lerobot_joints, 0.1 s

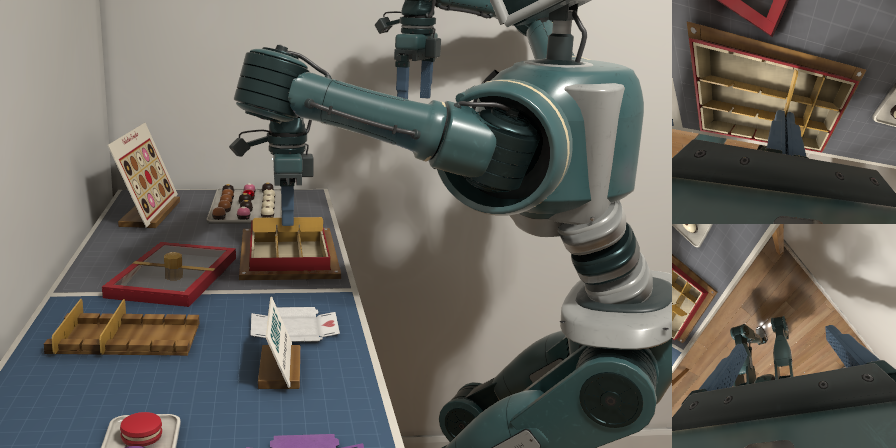R joints 141 53 -111 114 -55 98 -122, 352 -222 249, 0 0 -100, 0 -100 0, 110. L joints 108 28 -109 99 -76 77 -81, 454 97 62, -1 0 -100, 54 -84 0, 1. Torso joints 258. Base. Camera -235 1248 467, 44 -85 -30, -89 -46 2
{"right_j1.pos": 141.0, "right_j2.pos": 52.9, "right_j3.pos": -110.7, "right_j4.pos": 114.4, "right_j5.pos": -54.6, "right_j6.pos": 97.6, "right_j7.pos": -121.8, "right_grip.pos": 100, "left_j1.pos": 107.6, "left_j2.pos": 28.2, "left_j3.pos": -109.5, "left_j4.pos": 99.1, "left_j5.pos": -75.7, "left_j6.pos": 77.1, "left_j7.pos": -81.0, "left_grip.pos": 1, "t1.pos": 258.1, "forward.pos": 0.0, "left.pos": 0.0, "turn_left.pos": 0.0}

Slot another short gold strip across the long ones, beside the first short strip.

{"right_j1.pos": 141.0, "right_j2.pos": 52.9, "right_j3.pos": -110.7, "right_j4.pos": 114.3, "right_j5.pos": -54.6, "right_j6.pos": 97.6, "right_j7.pos": -121.8, "right_grip.pos": 100, "left_j1.pos": 107.2, "left_j2.pos": 28.2, "left_j3.pos": -109.7, "left_j4.pos": 99.2, "left_j5.pos": -76.1, "left_j6.pos": 76.7, "left_j7.pos": -80.7, "left_grip.pos": 0, "t1.pos": 258.1, "forward.pos": 0.0, "left.pos": 0.0, "turn_left.pos": 0.0}
